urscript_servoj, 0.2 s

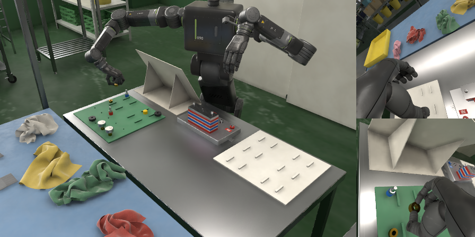R joints 58 82 -82 83 121 -85 -126, 282 -477 107, 1 0 -100, -46 89 0, 8, tips 18 30 107, 18 61 108, 6 45 63, -10 43 56, -22 41 51. L joints 70 59 -39 128 72 -99 46, 397 236 388, 0 0 -100, -98 18 0, 67, tips 15 -5 125, 21 -88 126, 4 -88 125, -12 -88 122, -27 -87 110. Torso joints 381. Base. Camera 1728 618 968, -77 -37 -52, -43 90 -2
servoj([1.0101, 1.4300, -1.4352, 1.4415, 2.1166, -1.4814, -2.1948]) # right
rq_move(235) # right
set_thumb([0.018, 0.030, 0.107]) # right
set_index([0.018, 0.061, 0.108]) # right
set_middle([0.006, 0.045, 0.063]) # right
set_ring([-0.010, 0.043, 0.056]) # right
set_little([-0.022, 0.041, 0.051]) # right
servoj([1.2278, 1.0312, -0.6854, 2.2254, 1.2645, -1.7298, 0.8058]) # left
rq_move(76) # left
set_thumb([0.015, -0.005, 0.125]) # left
set_index([0.021, -0.088, 0.126]) # left
set_middle([0.004, -0.088, 0.125]) # left
set_ring([-0.012, -0.088, 0.122]) # left
set_little([-0.027, -0.087, 0.110]) # left
set_torso([0.381])
set_base([0.000, 0.000, 0.0000])

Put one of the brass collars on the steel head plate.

servoj([1.0271, 1.3793, -1.4048, 1.5582, 2.0912, -1.4381, -2.0253]) # right
rq_move(255) # right
set_thumb([0.018, 0.038, 0.103]) # right
set_index([0.020, 0.051, 0.103]) # right
set_middle([0.006, 0.045, 0.062]) # right
set_little([-0.021, 0.041, 0.051]) # right
set_thumb([0.015, -0.006, 0.125]) # left
set_little([-0.028, -0.090, 0.110]) # left
set_base([0.000, 0.000, -0.0001])
